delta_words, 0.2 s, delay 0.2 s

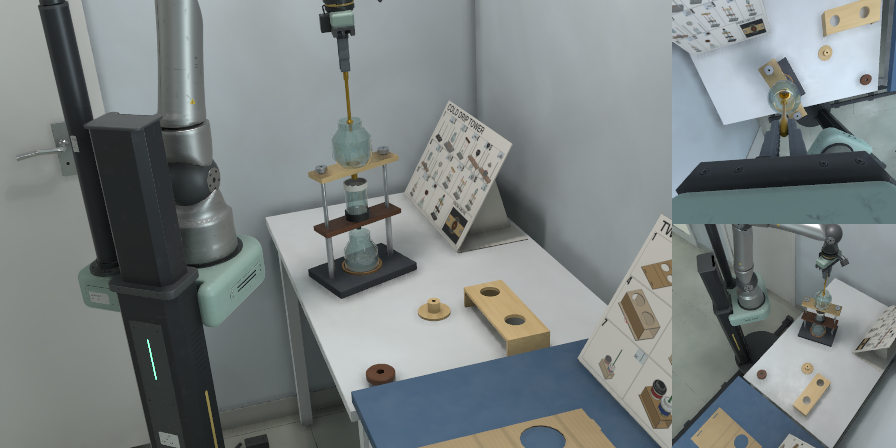R -20 437 1795, 0 100 0, 9 0 -100, 11. Base. Camera 954, -4 41 91, 100 9 0

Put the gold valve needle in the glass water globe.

R down 69 close 11
